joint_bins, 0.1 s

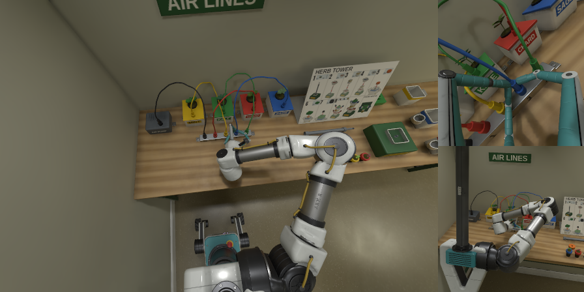R joints 132 31 -120 124 -145 90 95, 714 -152 51, 87 -25 -42, -48 -27 -84, 7, tips 0 -6 163, 13 9 169, -6 -3 163. Torso joints 131. Base. Camera 315 -12 847, 35 -4 -93, -12 -99 0

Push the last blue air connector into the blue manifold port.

128 128 128 128 128 128 128 10 128 117 133 140 134 134 116 134 134 128 128 128 128
